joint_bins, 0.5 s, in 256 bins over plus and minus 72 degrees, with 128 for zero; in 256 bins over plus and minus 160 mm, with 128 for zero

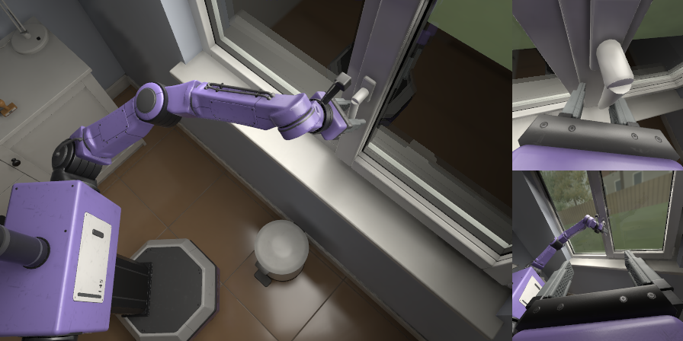R joints 153 78 57 80 146 90 -79, 478 -365 1465, 34 94 -7, 94 -34 -6, 94. L joints 119 20 76 45 48 89 22, 761 279 1334, 67 35 -66, 42 -90 -5, 44. Torso joints 824. Camera 586 -153 2116, -6 36 -93, 100 -3 -7

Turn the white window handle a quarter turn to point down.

129 129 128 128 127 129 128 255 136 136 127 155 124 136 144 121 128
